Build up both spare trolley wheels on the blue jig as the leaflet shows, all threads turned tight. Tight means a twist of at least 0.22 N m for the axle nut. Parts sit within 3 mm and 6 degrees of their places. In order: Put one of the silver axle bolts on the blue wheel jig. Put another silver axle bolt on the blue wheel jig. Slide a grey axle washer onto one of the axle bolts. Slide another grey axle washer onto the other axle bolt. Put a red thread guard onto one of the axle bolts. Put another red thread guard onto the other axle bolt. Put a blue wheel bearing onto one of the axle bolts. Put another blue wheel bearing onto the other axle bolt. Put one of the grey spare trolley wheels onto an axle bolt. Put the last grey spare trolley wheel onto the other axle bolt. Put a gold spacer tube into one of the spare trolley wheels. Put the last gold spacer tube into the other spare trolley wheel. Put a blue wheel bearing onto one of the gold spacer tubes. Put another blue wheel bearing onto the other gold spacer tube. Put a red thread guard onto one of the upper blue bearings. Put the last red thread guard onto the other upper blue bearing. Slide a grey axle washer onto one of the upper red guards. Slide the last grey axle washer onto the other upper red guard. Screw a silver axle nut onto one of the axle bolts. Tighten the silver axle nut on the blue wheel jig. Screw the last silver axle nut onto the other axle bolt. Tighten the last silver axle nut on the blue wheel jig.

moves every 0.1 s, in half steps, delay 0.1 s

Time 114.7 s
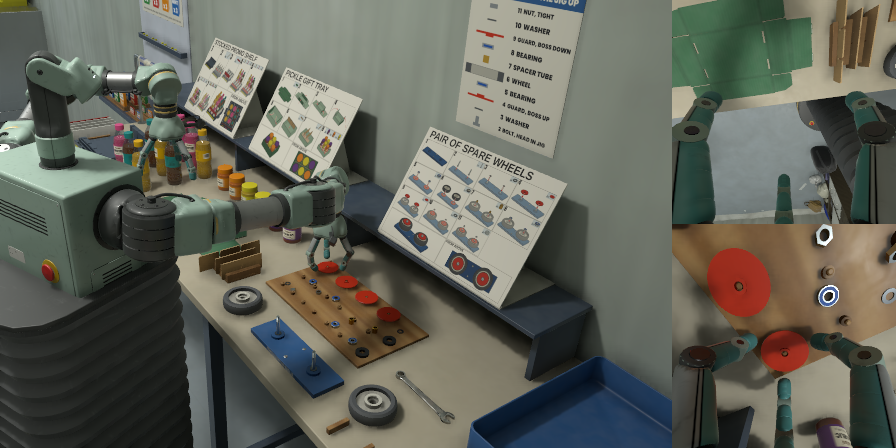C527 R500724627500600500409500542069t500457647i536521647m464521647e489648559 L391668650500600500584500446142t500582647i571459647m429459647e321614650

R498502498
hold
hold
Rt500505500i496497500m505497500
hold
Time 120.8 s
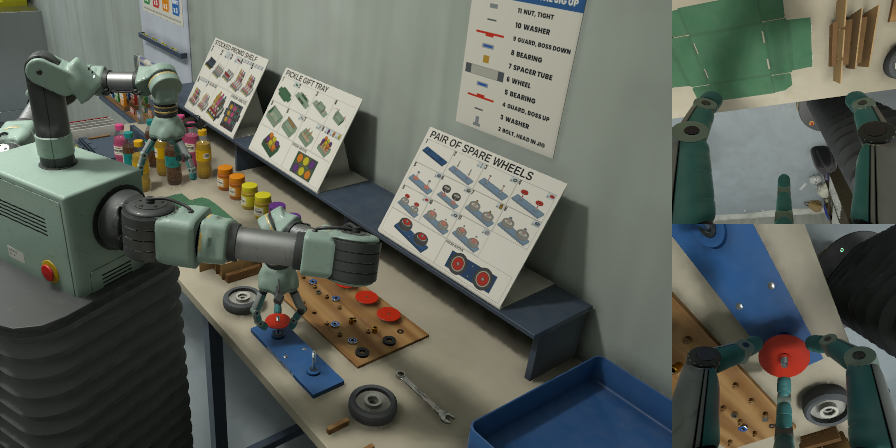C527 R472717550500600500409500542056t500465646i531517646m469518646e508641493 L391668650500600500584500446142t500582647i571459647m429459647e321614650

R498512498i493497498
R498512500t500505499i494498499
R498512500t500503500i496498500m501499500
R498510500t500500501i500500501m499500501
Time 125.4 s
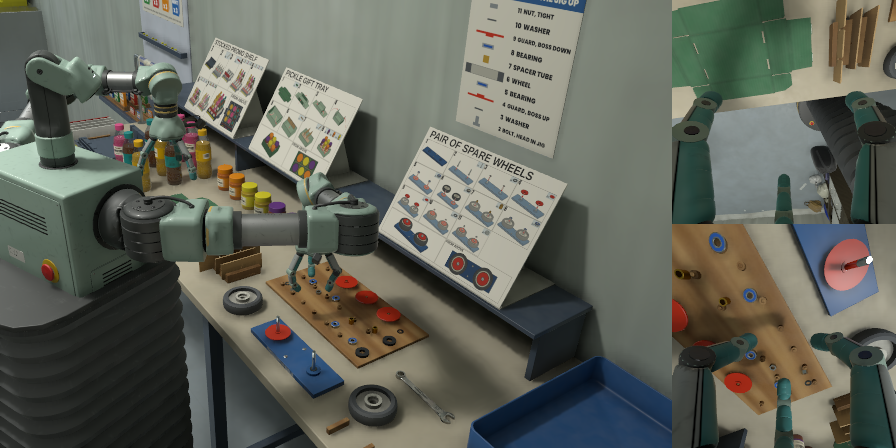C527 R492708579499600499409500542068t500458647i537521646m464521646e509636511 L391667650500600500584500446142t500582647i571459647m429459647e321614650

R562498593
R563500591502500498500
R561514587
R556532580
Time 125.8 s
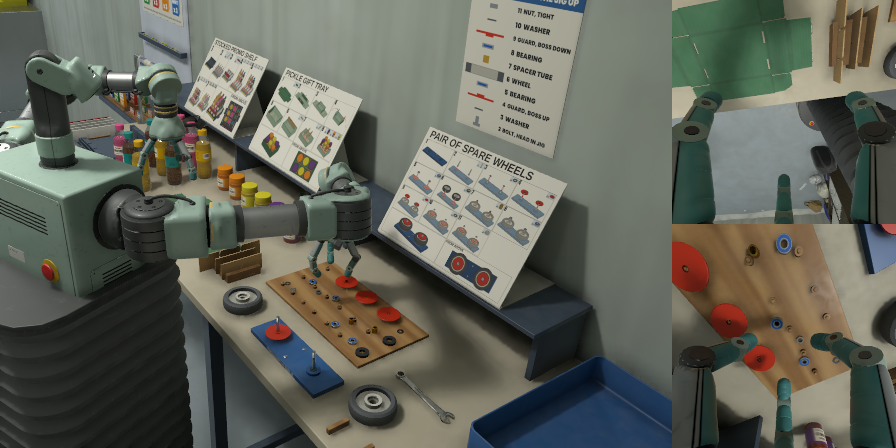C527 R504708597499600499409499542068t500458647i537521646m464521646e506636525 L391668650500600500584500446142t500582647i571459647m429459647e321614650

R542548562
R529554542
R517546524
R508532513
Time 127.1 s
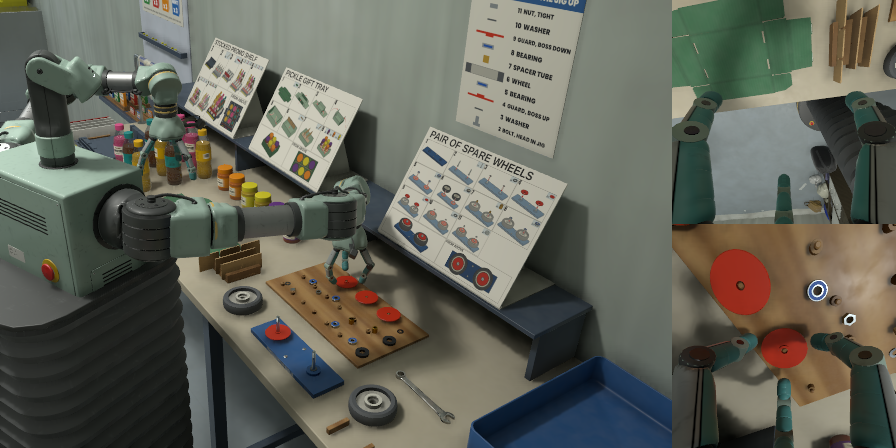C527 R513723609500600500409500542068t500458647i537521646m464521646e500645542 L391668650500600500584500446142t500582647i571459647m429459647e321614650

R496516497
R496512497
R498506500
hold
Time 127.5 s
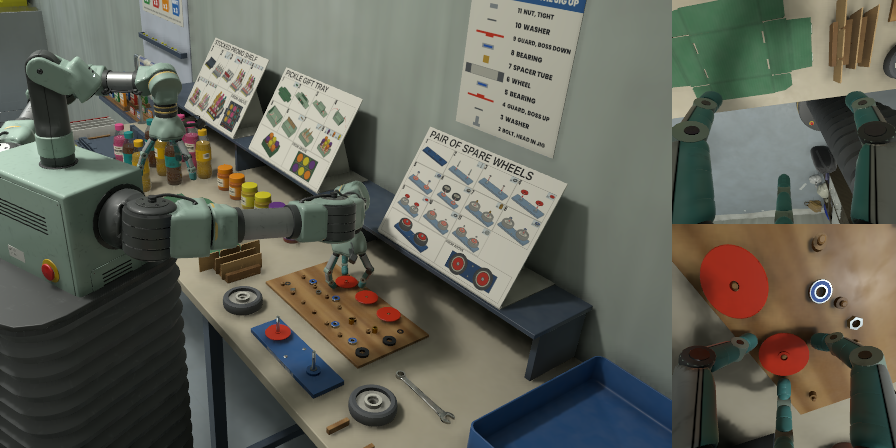C527 R513726609500600500409500542068t500458647i537521646m464521646e500648542 L391668650500600500584500446142t500582647i571459647m429459647e321614650

hold
R498498498
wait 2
Rt500505500i496498500m504498500
hold
Rt500505500i496497500
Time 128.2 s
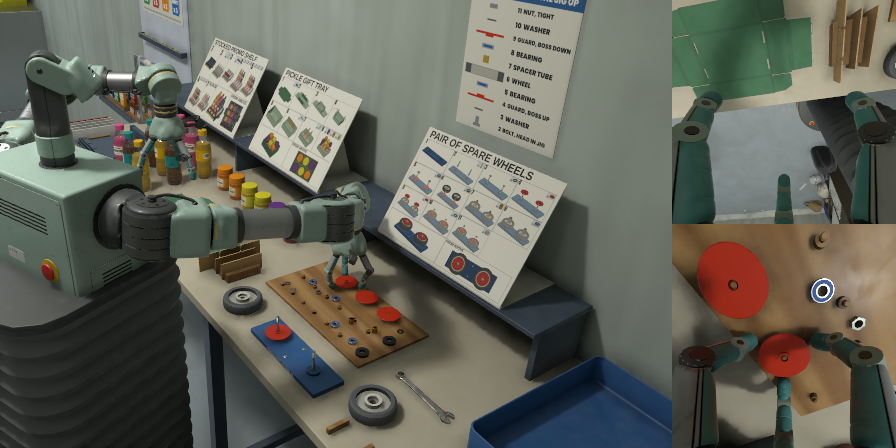C527 R513726609500600500409500542065t500460647i536521646m465520646e499648542 L391668650500600500584500446142t500582647i571459647m429459647e321614650

Rt500504500i496497500m504498500
Rt500503500i496498500m503498500
Rt500503499i496498499m503498499
Rt500506498i493496498m507496498
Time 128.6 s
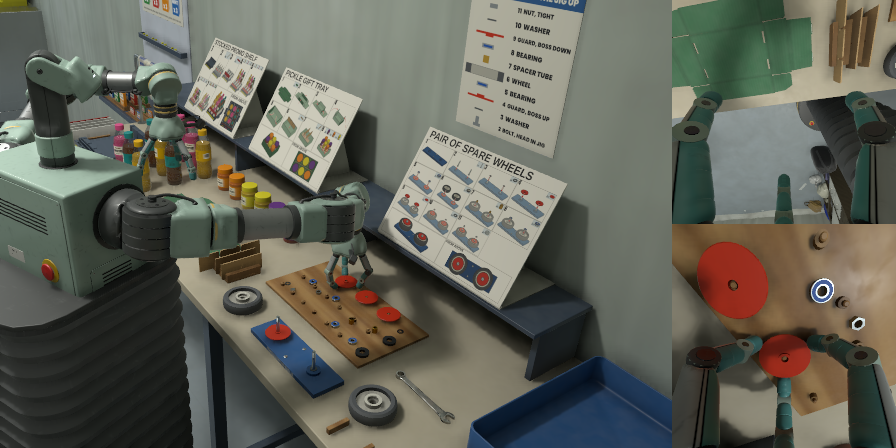C527 R513726609500600500409500542058t500464647i533519646m468519646e499648542 L391668650500600500584500446142t500582647i571459647m429459647e321614650

hold
R498494498i493496499
R498486498t500505499
R498476498
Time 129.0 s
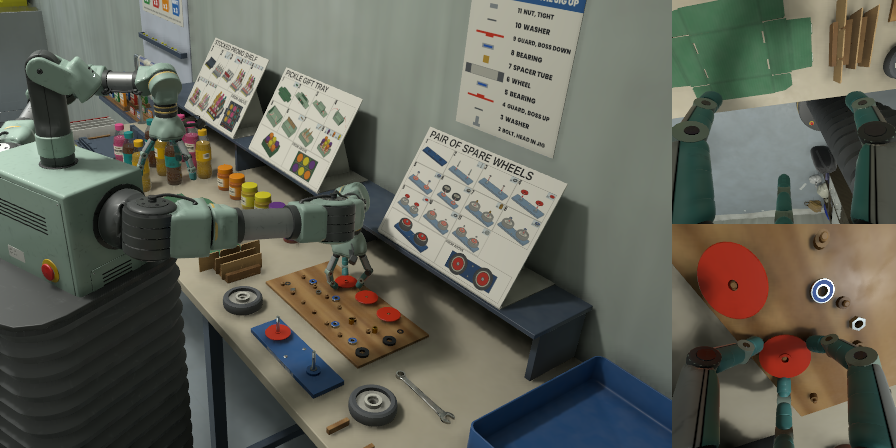C527 R513726609500600500409500542056t500465646i532519646m469518646e499648542 L391668650500600500584500446142t500582647i571459647m429459647e321614650

R498466498
R497452496
R495438491
R492432471
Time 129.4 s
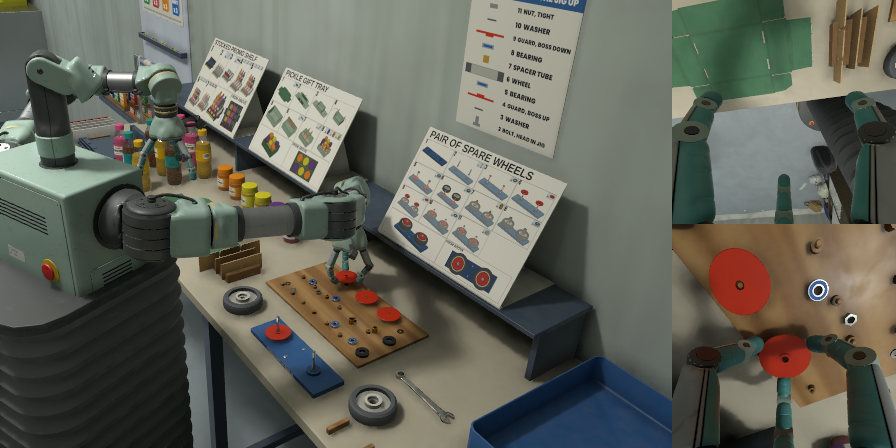C527 R513722609500600500409500542056t500465646i532519647m469518646e500645541 L391668650500600500584500446142t500582647i571459647m429459647e321614650

R486438438
R479456402
R474476380
R471492371
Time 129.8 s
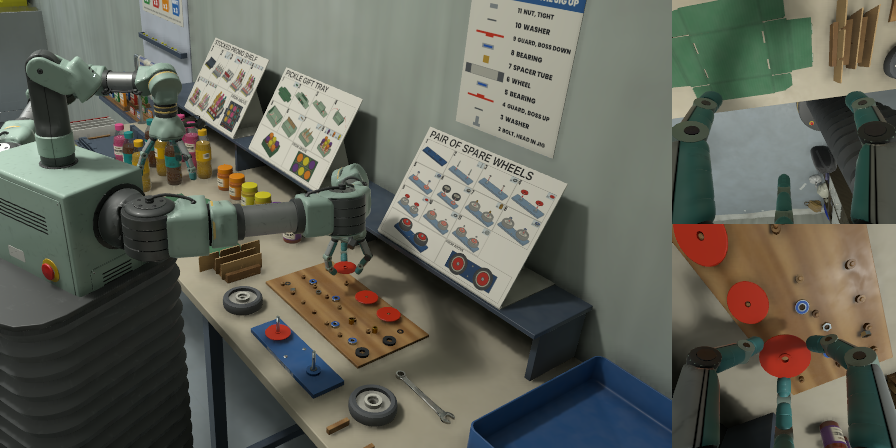C527 R511711600500600500409500542056t500465646i532519647m469518646e505638530 L391668651500600500584500446142t500582647i571459647m429459647e321614650

R471498371
R471498371
R471498371
R469498371
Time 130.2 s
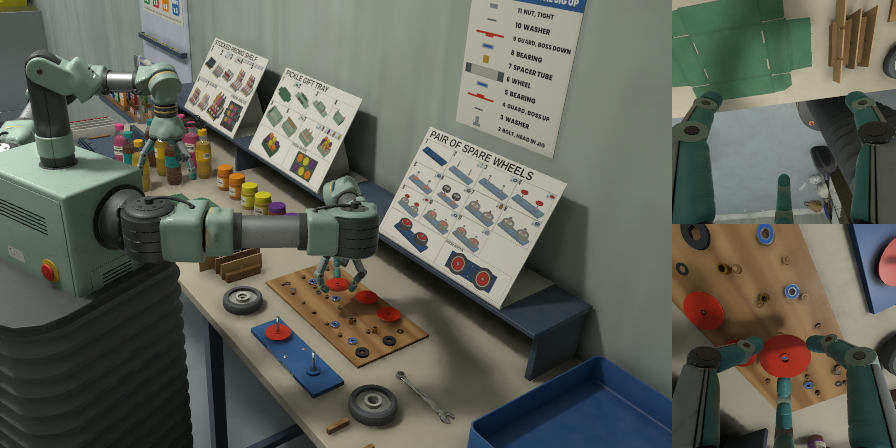C527 R506710577500600501409500542056t500465646i532519647m469518646e509637507 L391667650500600500584500446142t500582647i571459647m429459647e321614650

R469500371i493495498m507497499
R471500371
R471500371
R470498373
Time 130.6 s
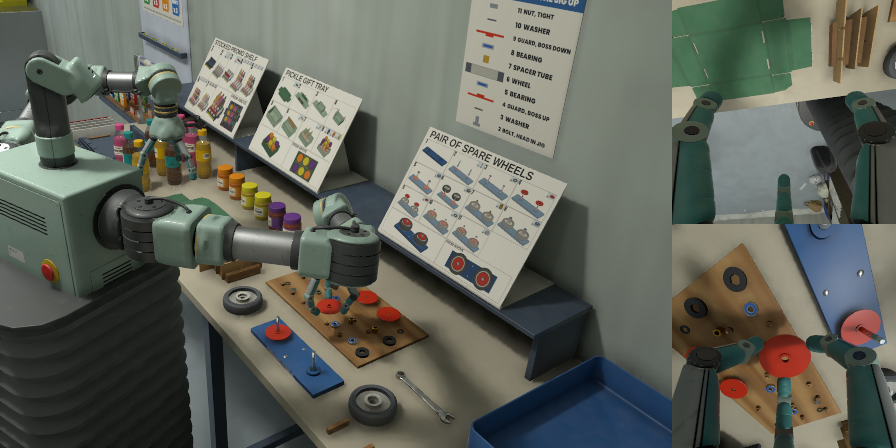C527 R500710551500600501409500542056t500465646i532518646m469518646e506638478 L391668650500600500584500446142t500582647i571459647m429459647e321614650

R470498375
R473498385
R477498402
R481498427
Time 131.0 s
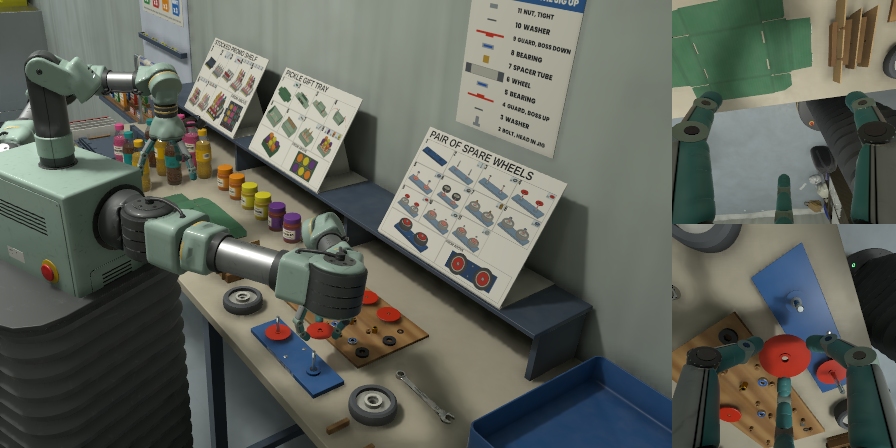C527 R496711531500600501409500542056t500465646i532518646m469518646e499638462 L391668650500600500584500446142t500582647i571459647m429459647e321614650

R486496450e470504454
R492498471e481506475
Re493508491
hold
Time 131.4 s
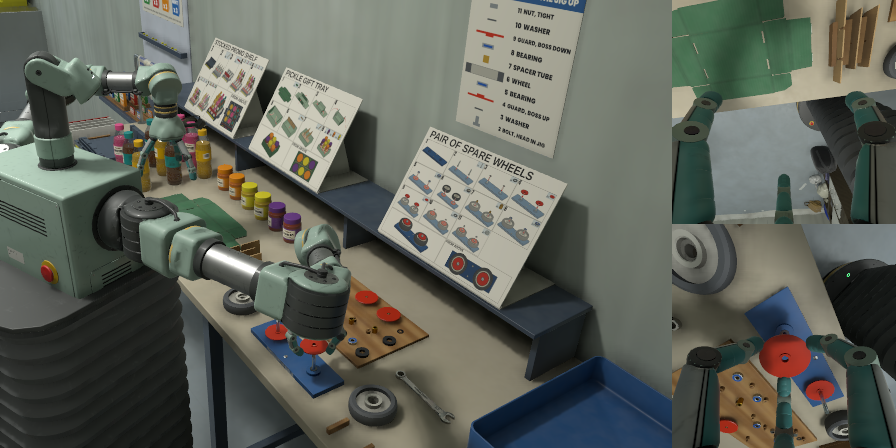C527 R493711520500600500409500542056t500465646i532518646m469518646e493638451 L391668650500600500584500446142t500582647i571459647m429459647e321614650

hold
R496496499
Ri492497498m507497498
R498498500
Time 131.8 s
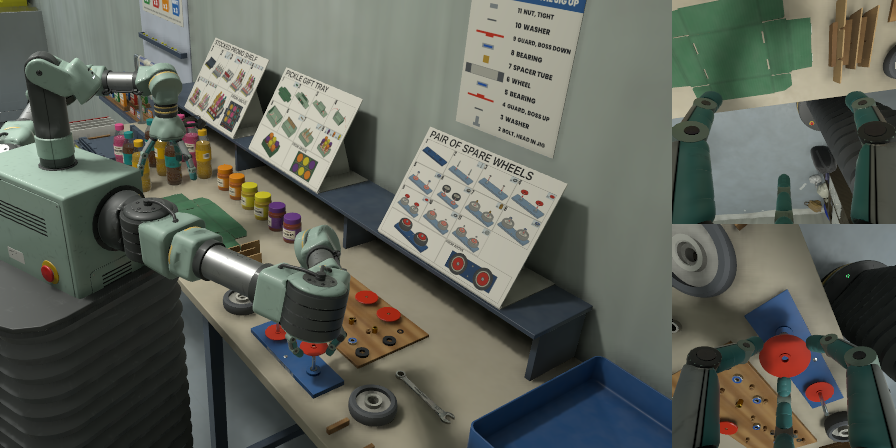C527 R493711520500600500409500542056t500465646i532518646m469518646e493638450 L391668650500600500584500446142t500582647i571459647m429459647e321614650

R500502500
R500506498
R498508498
R498508500
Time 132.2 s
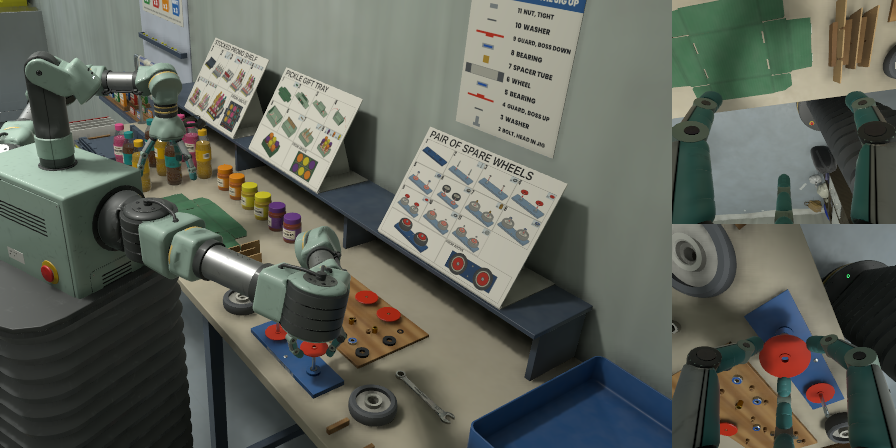C527 R494712520500600500409500542056t500465646i531519646m469518646e493638451 L391668650500600500584500446142t500582647i571459647m429459647e321614650

R496506499
R496506499
R496504499
R498506500
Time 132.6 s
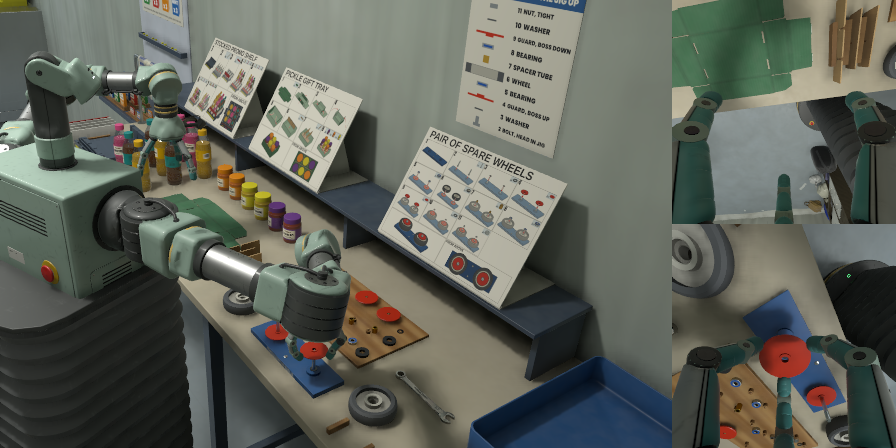C527 R493714520500600500409500542056t500465646i531519646m469518646e493639451 L391668650500600500584500446142t500582647i571459647m429459647e321614650

R498506500
R498510498
R496510499
R498510500t500504500i493495498
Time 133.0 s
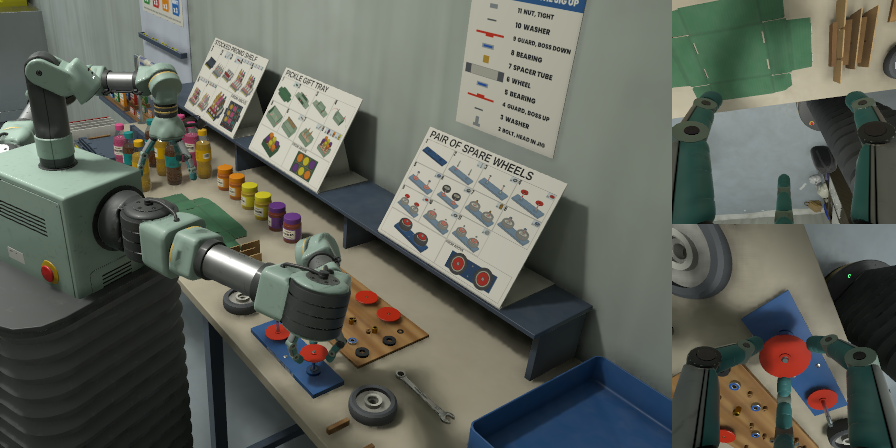C527 R494715520500600500409500542056t500465646i531519646m469518646e493639451 L391668650500600500584500446142t500582647i571459647m429459647e321614650

R498510500
R498510500
R496510499
R496512497
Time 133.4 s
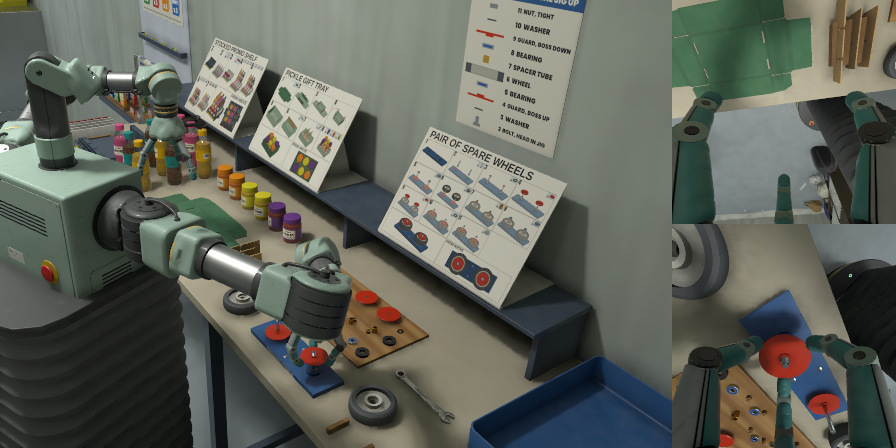C527 R494718520500600500409500542056t500465647i532518646m469518646e494639452 L391668650500600500584500446142t500582647i571459647m429459647e321614650

R498512500
R498510500
R498510500
R498510498
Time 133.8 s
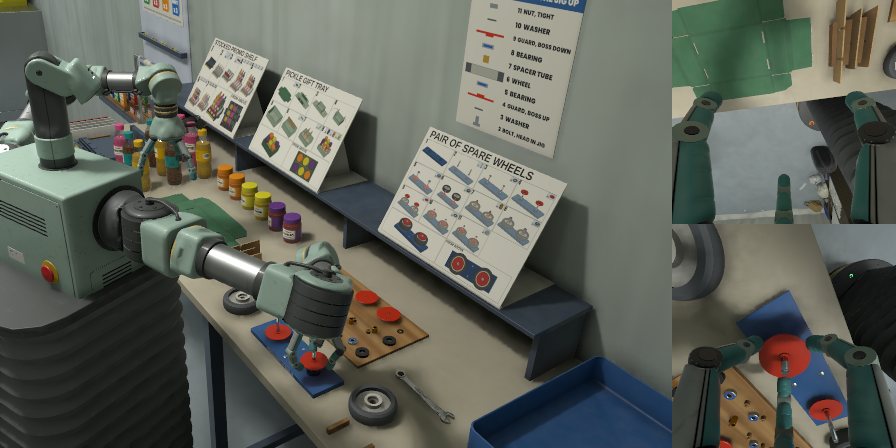C527 R494720520500600500409500542056t500465647i532518646m469518646e494639453 L391668650500600500584500446142t500582647i571459647m429459647e321614650

R498510500
R496510499
R496510499
R496510499
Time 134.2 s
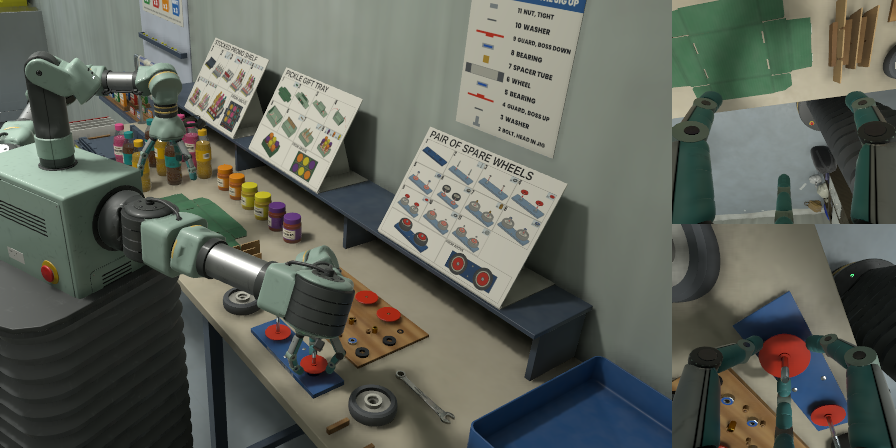C527 R494723520500600500409500542056t500465647i532518646m469518646e495639453 L391668650500600500584500446142t500582647i571459647m429459647e321614650

R498510500
R498508500
R498506500
hold
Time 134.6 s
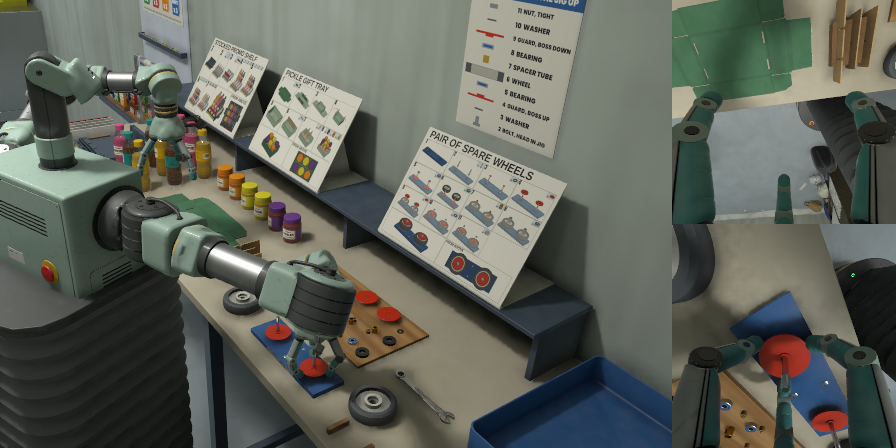C527 R494725520500600500409500542056t500465647i532518646m469518646e495639454 L391668650500600500584500446142t500582647i571459647m429459647e321614650

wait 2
Rt500503499i496498499m503499499
Rt500501500i499500500m501500500
Rt500498500i501501500m499501500
Rt500497500i502501500m498501500
Rt500496500i503502500m497502500
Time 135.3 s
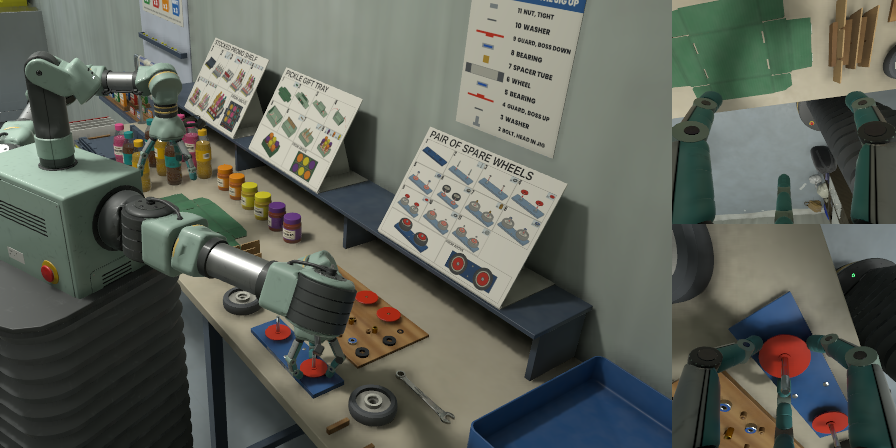C527 R494725520500600500409500542058t500464647i533519646m468519646e495639455 L391668650500600500584500446142t500582647i571459647m429459647e321614650

Rt500496500m497502500
Ri501500500m499501500
Rt500497500
R498490500
R498476500t500499500
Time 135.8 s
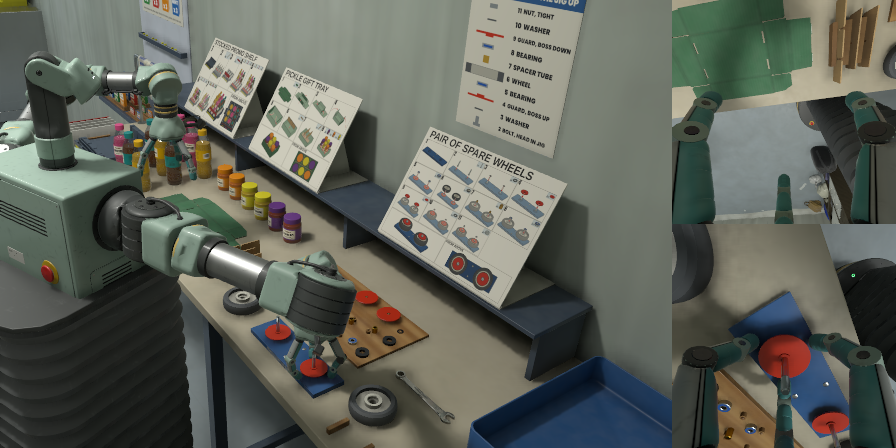C527 R494725520500600500409500542065t500459647i535520646m466520646e495639455 L391668650500600500584500446142t500582647i571459647m429459647e321614650

R498458498
R496440499i500501500m499500500
R496428499
R496422499
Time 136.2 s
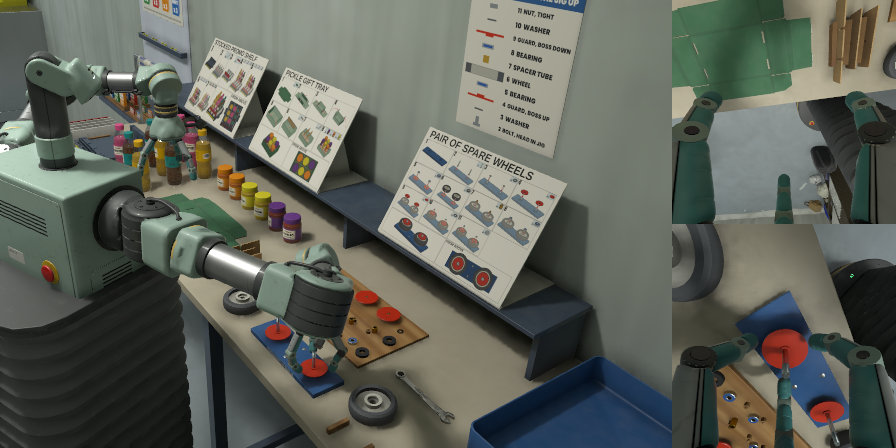C527 R494719520500600500409500542065t500458647i535520646m466520646e494639452 L391668650500600500584500446142t500582647i571459647m429459647e321614650

R498436500t500501500
R498462498
R498484500
Rm500500501
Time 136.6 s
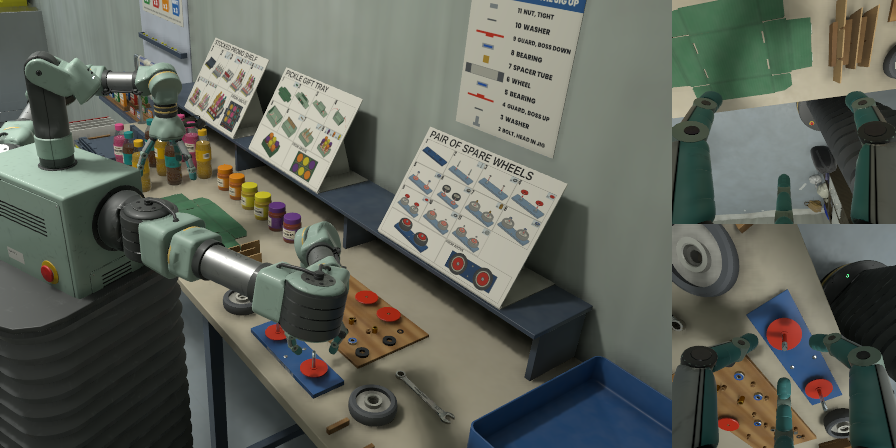C527 R494708520500600500409500542065t500459647i535520646m465520646e492638450 L391668650500600500584500446142t500582647i571459647m429459647e321614650

hold
hold
Rt500498501i502501501m498501501
Rt500488503i511506503m490506503
Rt500477503i523513503m477513503
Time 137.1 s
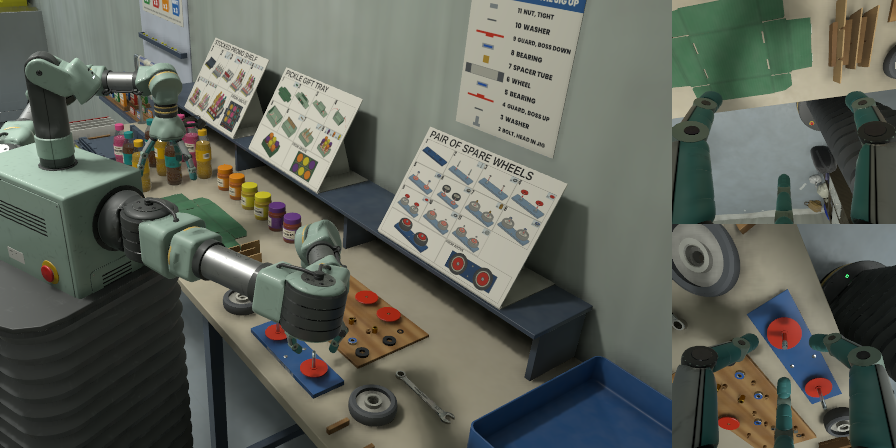C527 R494708520500600500409500542066t500459647i535521647m464521647e492638450 L391668650500600500584500446142t500582647i571459647m429459647e321614650

Rt500467500i530517500m470517500
Rt500471497i526515497m474515497
Rt500482496
hold
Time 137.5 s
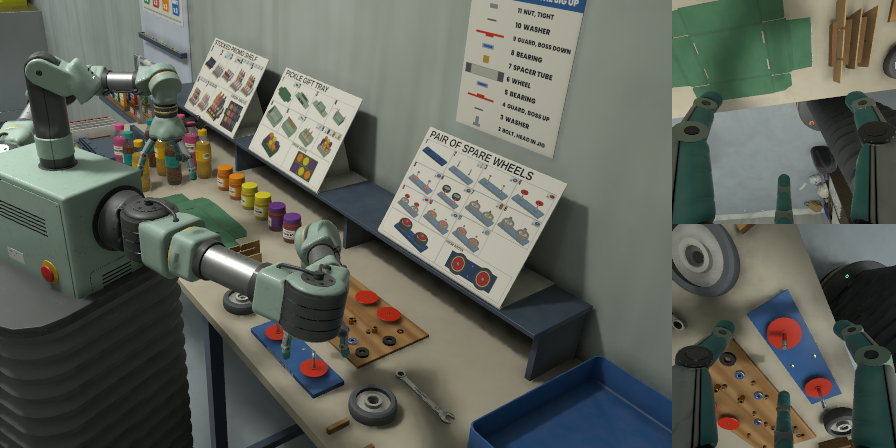C527 R494708520500600500409500542134t500425649i565537649m435537649e492638450 L391668650500600500584500446142t500582647i571459647m429459647e321614650

Ri502501499
hold
hold
R503498508t500512500i493496500m507496499
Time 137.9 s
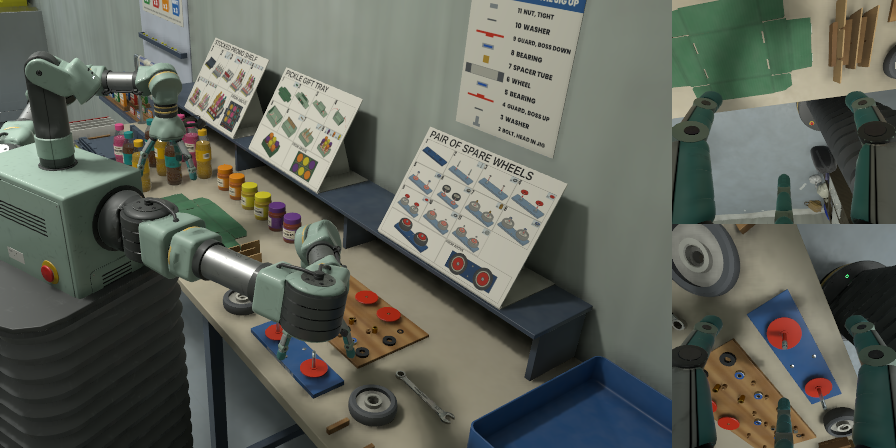C527 R494708520500600500409500542142t500418646i571541647m429541647e492638450 L391668650500600500584500446142t500582647i571459647m429459647e321614650

R510498517t500513500i489494500m511494499
R517498524t500511500i490494500m509495499
R517496524t500507500i491495500m509495500
R517496524t500506500i490494500m510494500
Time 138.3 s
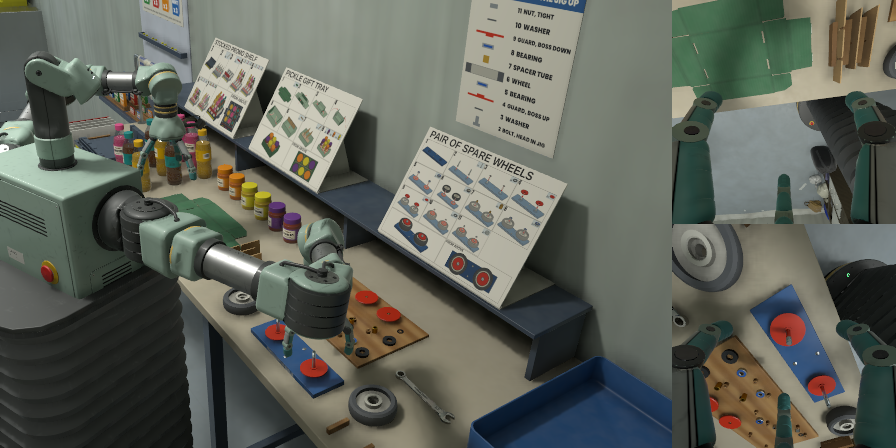C527 R495708522500600500409500542124t500430647i561535647m439535647e494638453 L391668650500600500584500446142t500582647i571459647m429459647e321614650

R517496522t500505500i490494500m510494500
R517496522t500505500i490494500m509494500
R515496522t500506500i490494500m510494500
R515496524t500507500i490494500m510494500
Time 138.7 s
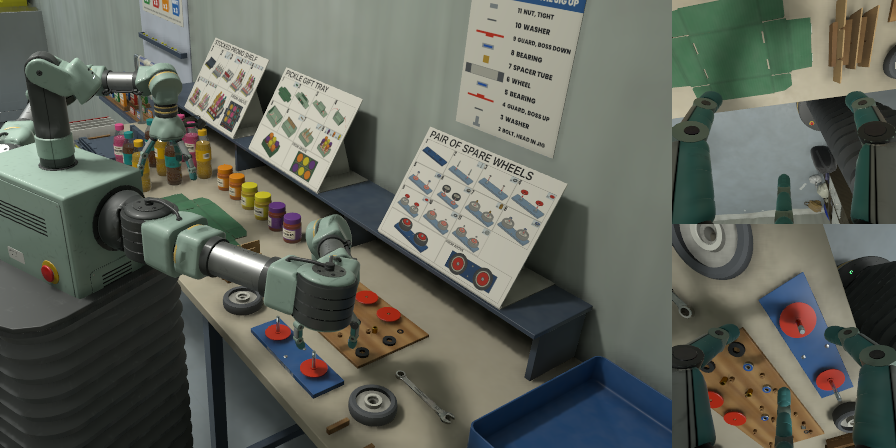C527 R499708527500600500409500542103t500437647i550529647m450529647e497638457 L391668650500600500584500446142t500582647i571459647m429459647e321614650

R515498524t500508500i490494498m510494499
R517498524t500509500i490494493m510494494
R517498524t500509500i490494489m511494490
R517496524t500508500i489494488m511494487
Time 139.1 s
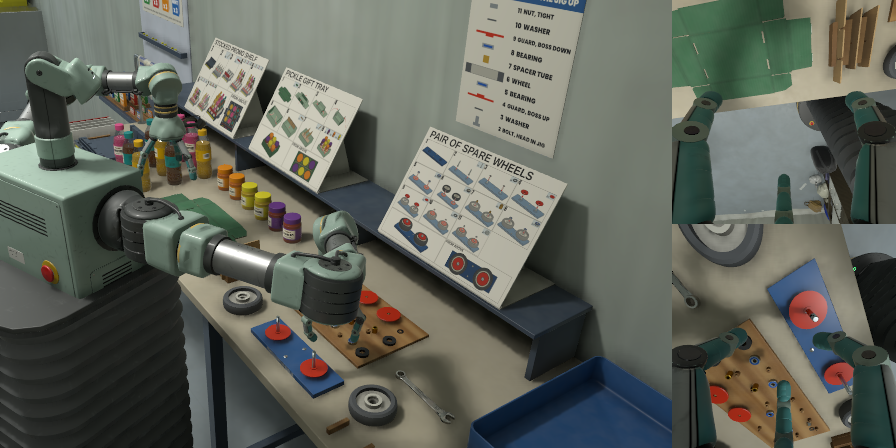C527 R502708531500600500409500542077t500447647i537521644m462521645e499638461 L391668650500600500584500446142t500582647i571459647m429459647e321614650

R515496524t500511494i490494492m510495491
R515498522t500512490i490495496m509495495e514496530
R515500522t500512488i492495499m509495499e514494530
R517502522t500512491i495497500m505497500e514496530
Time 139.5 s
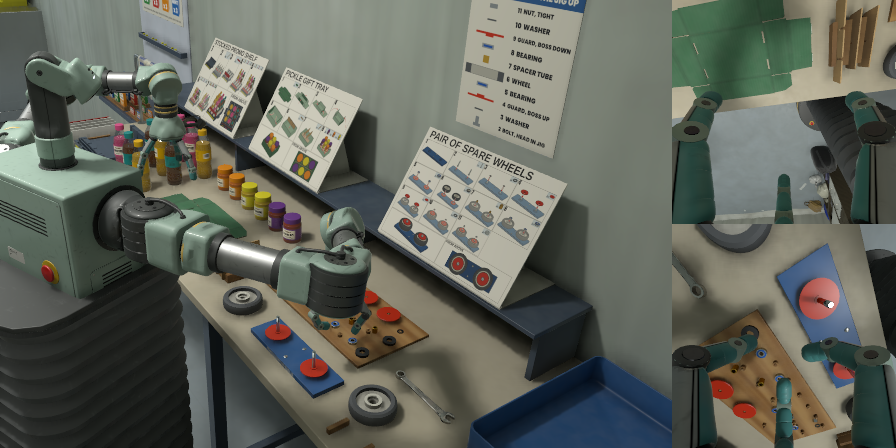C527 R506708536500600500409500542044t500463639i523513633m477514633e502637467 L391668650500600500584500446142t500582647i571459647m429459647e321614650

R515506522t500509495i497498500m504498500e512500528
R515510522t500507498e512502530
R514510520t500505500e512500530
R514514520t500505500
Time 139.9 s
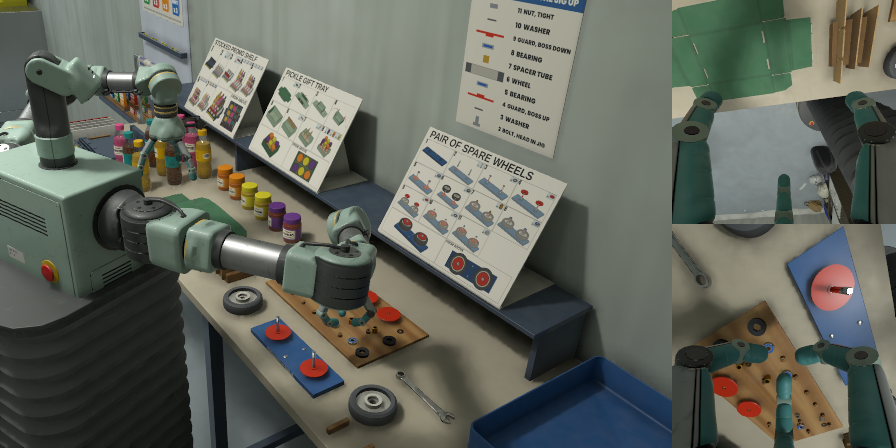C527 R509710540500600500409500542031t500473633i519511633m481511633e503637470 L391668650500600500584500446142t500582647i571459647m429459647e321614650

R512516518t500504500
R510520515
R508520513
R507522511
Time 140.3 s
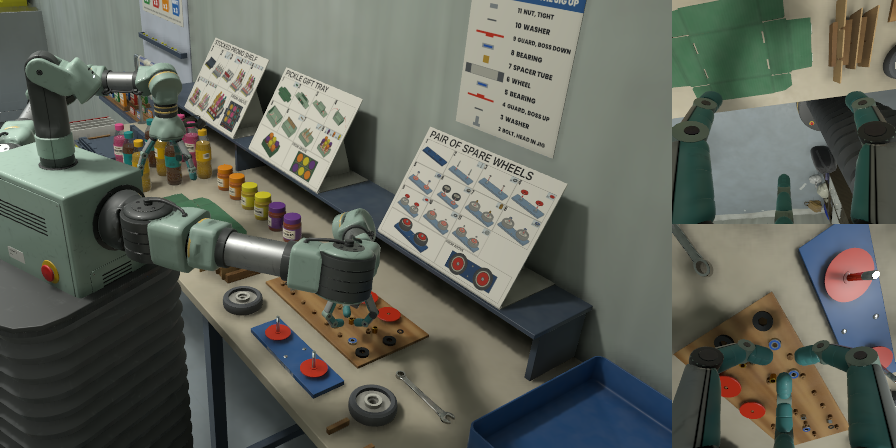C527 R512713543500600500409500542027t500478633i519511633m482511633e505638475 L391668650500600500584500446142t500582647i571459647m429459647e321614650

R507522511
R505524511
R507524511
R505524511
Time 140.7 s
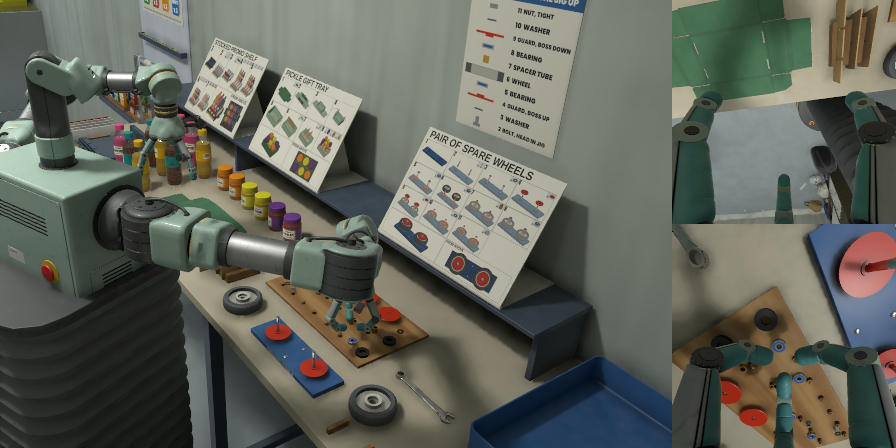C527 R514718545500600500409500542027t500479633i519511633m482511633e506639478 L391668650500600500584500446142t500582647i571459647m429459647e321614650

R505524509
R503514506
hold
hold
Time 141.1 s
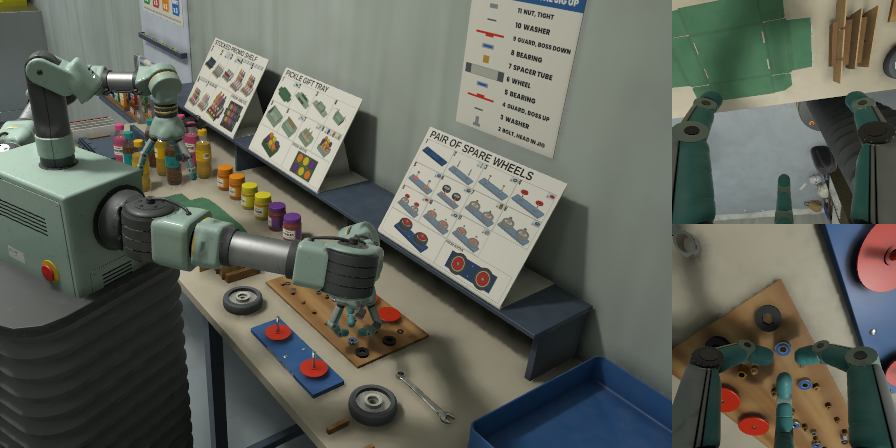C527 R515723547500600500409500542027t500479633i519511633m482511633e506640481 L391668650500600500584500446142t500582647i571459647m429459647e321614650

hold
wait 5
R498504500
R498512500
R496518499
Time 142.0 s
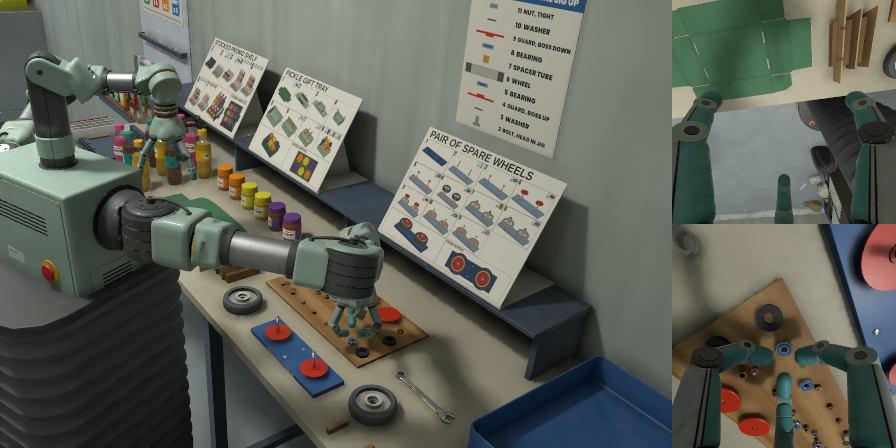C527 R515723547500600500409500542027t500479633i519511633m482511633e506640481 L391668650500600500584500446142t500582647i571459647m429459647e321614650

R496520497
R498520498
R498518498
R498512500
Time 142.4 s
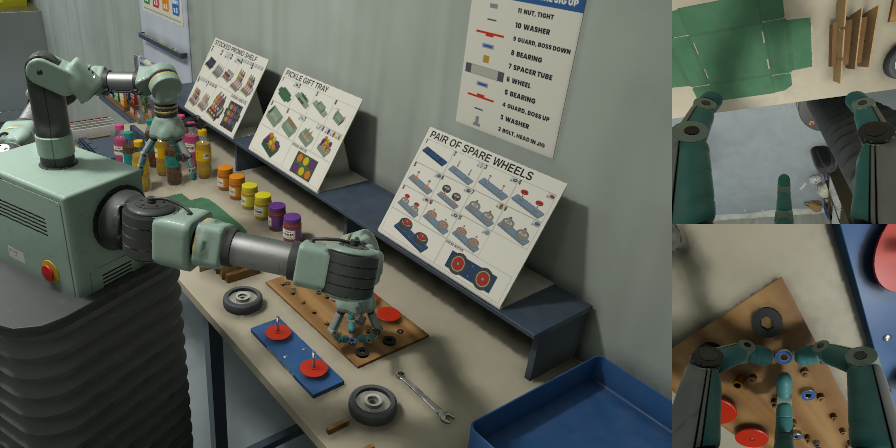C527 R515727547500600500409500542027t500479633i519511633m482511633e507642482 L391668650500600500584500446142t500582647i571459647m429459647e321614650

R496508499
hold
hold
hold
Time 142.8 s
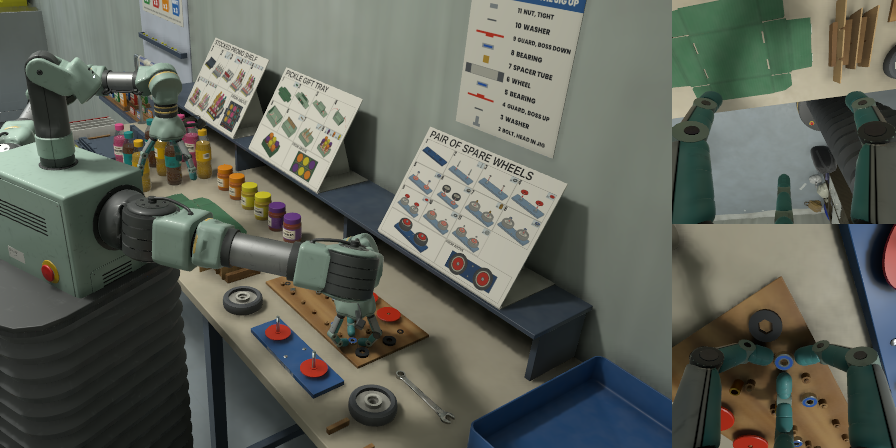C527 R515729547500600500409500542027t500479633i519511633m482511633e507643483 L391668650500600500584500446142t500582647i571459647m429459647e321614650

Rt500504500i496498500m503498500
Rm504497500
Rt500504500i496497500m504497500
Rt500504500i496497500m504497500
Rt500504500i496497500m504498500
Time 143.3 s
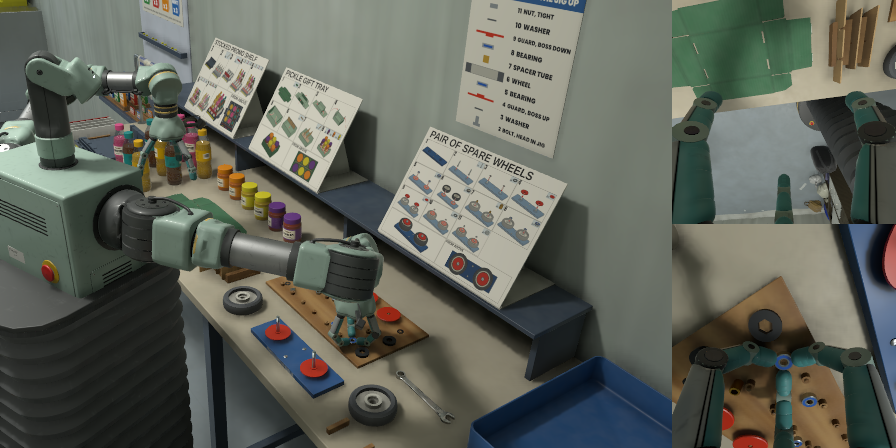C527 R515729547500600500409500542018t500483633i515508633m485508633e507643483 L391668650500600500584500446142t500582647i571459647m429459647e321614650

Rt500499500i499500500m501500500
R498498500t500501498i496498497m504498497
Rt500502497i495497496m505497496
Rt500503498
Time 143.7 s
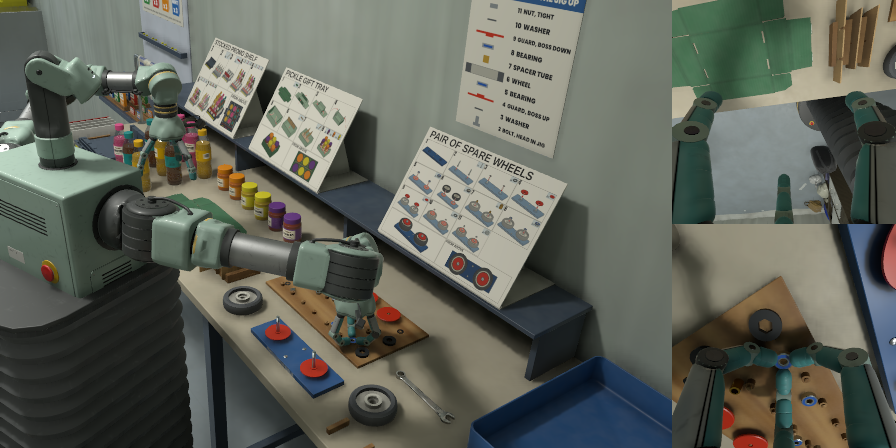C527 R515729547500600500409500542016t500483632i514507633m487507633e507643483 L391668650500600500584500446142t500582647i571459647m429459647e321614650

R498490500t500504498i494498497
R498482500i494497496m506497496
R498470500t500505497i493497495
R496462497i492496495m507496495
